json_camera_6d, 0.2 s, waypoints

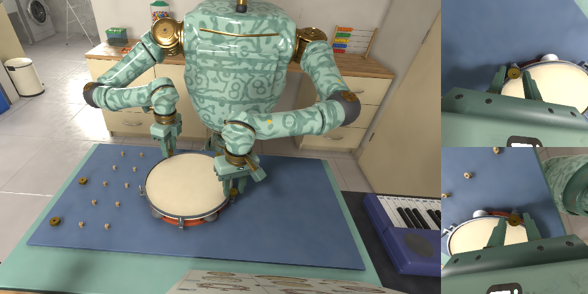R -174 10 818, -5 78 62, 37 -56 74, 35. L 37 123 689, -4 79 62, -94 17 -29, 35. Base. Camera 603, 5 -78 -62
{"right": {"position": [-0.174, 0.010, 0.818], "rotation": [-0.926, -0.266, 0.266, 0.374, -0.565, 0.736], "gripper": 0.035}, "left": {"position": [0.037, 0.123, 0.689], "rotation": [0.334, 0.593, -0.733, -0.942, 0.173, -0.289], "gripper": 0.035}, "base": [0.000, 0.000, 0.000]}

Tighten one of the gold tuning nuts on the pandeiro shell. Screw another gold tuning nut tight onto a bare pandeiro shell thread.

{"right": {"position": [-0.174, 0.010, 0.818], "rotation": [-0.999, -0.031, -0.038, -0.010, -0.623, 0.782], "gripper": 0.000}, "left": {"position": [0.037, 0.123, 0.689], "rotation": [0.609, 0.511, -0.607, -0.792, 0.351, -0.500], "gripper": 0.000}, "base": [0.000, 0.000, 0.000]}
